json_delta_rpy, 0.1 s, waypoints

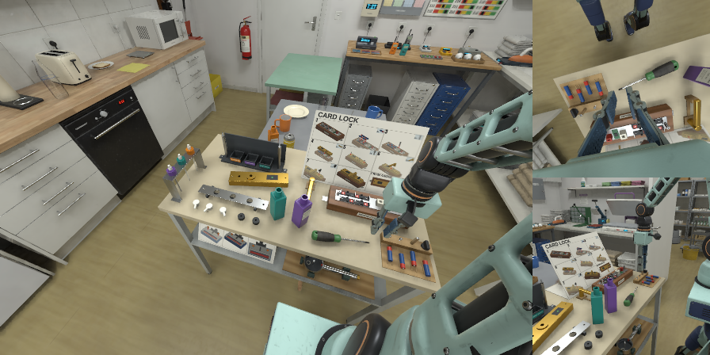R 373 -78 148, 0 1 -100, 1 100 1, 24. Base. Camera -4 159 681, 65 20 -73, 30 -95 0

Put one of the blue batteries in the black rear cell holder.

{"arm": {"position": {"x": -4.7, "y": -80.1, "z": -38.3}, "rotation": {"roll": -0.5, "pitch": -0.2, "yaw": 0.3}}, "base": {"forward": -0.3, "left": 0.3, "turn_left": 0.0}}
